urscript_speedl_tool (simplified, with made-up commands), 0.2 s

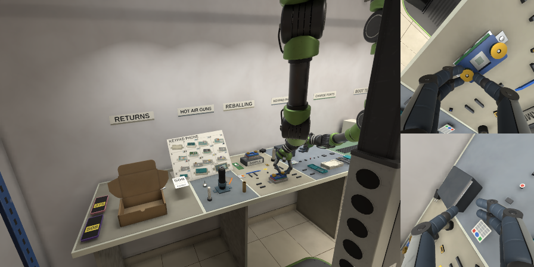R 684 519 1252, -13 65 75, 81 50 -30, 32, tips 0 -25 145, 12 24 146, -12 24 146. L 480 579 1022, 0 100 0, -88 0 47, 14, tips 0 18 144, 12 -15 146, -12 -12 146. Base. Camera 1411, -2 28 96, 100 7 0

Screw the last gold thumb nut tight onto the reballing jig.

right: speedl(in_tool([0.000, 0.000, 0.000, 0.00, 0.00, 0.00]), a=5)
right: rq_move(190)
right: set_thumb([0.000, 0.000, 0.000])
right: set_index([0.000, 0.000, 0.000])
right: set_middle([0.000, 0.000, 0.000])
left: speedl(in_tool([-0.001, -0.002, -0.001, -0.02, 0.02, 1.48]), a=5)
left: rq_move(255)
left: set_thumb([0.000, 0.025, 0.015])
left: set_index([0.000, -0.020, 0.010])
left: set_middle([0.000, -0.021, 0.008])
set_base([0.000, 0.000, 0.00])
